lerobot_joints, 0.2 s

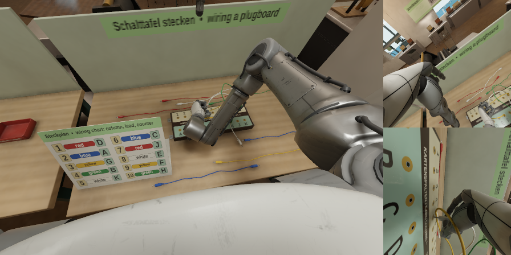R joints 77 27 -131 109 16 -104 96, 584 -185 873, 35 -77 -54, 93 34 12, 0, tips 18 40 122, 20 62 124, 7 48 68, -11 47 60. L joints 117 32 -69 84 -98 95 -103, 553 -105 1361, 0 0 -100, -100 0 0, 73, tips 9 10 133, 16 -112 134, 6 -47 80, -11 -44 71. Torso joints 813. Base. Head -10 59. Camera 123 -13 1496, 50 -9 -86, -18 -98 0
{"right_j1.pos": 76.8, "right_j2.pos": 27.1, "right_j3.pos": -131.5, "right_j4.pos": 109.0, "right_j5.pos": 15.9, "right_j6.pos": -103.9, "right_j7.pos": 95.5, "right_grip.pos": 0, "right_thumb_x.pos": 18.0, "right_thumb_y.pos": 40.1, "right_thumb_z.pos": 121.6, "right_index_x.pos": 20.4, "right_index_y.pos": 62.2, "right_index_z.pos": 123.7, "right_middle_x.pos": 7.2, "right_middle_y.pos": 48.2, "right_middle_z.pos": 67.9, "right_ring_x.pos": -10.8, "right_ring_y.pos": 46.7, "right_ring_z.pos": 60.3, "left_j1.pos": 117.2, "left_j2.pos": 31.7, "left_j3.pos": -68.6, "left_j4.pos": 84.3, "left_j5.pos": -97.6, "left_j6.pos": 94.6, "left_j7.pos": -102.6, "left_grip.pos": 71, "left_thumb_x.pos": 8.7, "left_thumb_y.pos": 10.1, "left_thumb_z.pos": 133.0, "left_index_x.pos": 16.4, "left_index_y.pos": -112.2, "left_index_z.pos": 134.0, "left_middle_x.pos": 6.5, "left_middle_y.pos": -46.9, "left_middle_z.pos": 80.3, "left_ring_x.pos": -10.5, "left_ring_y.pos": -43.6, "left_ring_z.pos": 71.3, "t1.pos": 813.4, "forward.pos": 0.0, "left.pos": 0.0, "turn_left.pos": 0.0, "pan.pos": -10.4, "tilt.pos": 59.0}

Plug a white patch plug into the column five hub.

{"right_j1.pos": 76.5, "right_j2.pos": 26.7, "right_j3.pos": -131.6, "right_j4.pos": 108.4, "right_j5.pos": 15.8, "right_j6.pos": -104.1, "right_j7.pos": 95.5, "right_grip.pos": 0, "right_thumb_x.pos": 20.6, "right_thumb_y.pos": 61.9, "right_thumb_z.pos": 112.0, "right_index_x.pos": 22.8, "right_index_y.pos": 41.0, "right_index_z.pos": 110.5, "right_middle_x.pos": 7.2, "right_middle_y.pos": 47.9, "right_middle_z.pos": 67.9, "right_ring_x.pos": -10.8, "right_ring_y.pos": 46.8, "right_ring_z.pos": 60.3, "left_j1.pos": 117.2, "left_j2.pos": 31.7, "left_j3.pos": -68.6, "left_j4.pos": 84.3, "left_j5.pos": -97.6, "left_j6.pos": 94.6, "left_j7.pos": -102.6, "left_grip.pos": 71, "left_thumb_x.pos": 8.8, "left_thumb_y.pos": 9.9, "left_thumb_z.pos": 133.1, "left_index_x.pos": 16.3, "left_index_y.pos": -112.5, "left_index_z.pos": 134.8, "left_middle_x.pos": 6.6, "left_middle_y.pos": -47.5, "left_middle_z.pos": 80.6, "left_ring_x.pos": -10.4, "left_ring_y.pos": -43.1, "left_ring_z.pos": 71.8, "t1.pos": 813.4, "forward.pos": 0.0, "left.pos": 0.1, "turn_left.pos": 0.0, "pan.pos": -10.4, "tilt.pos": 59.0}
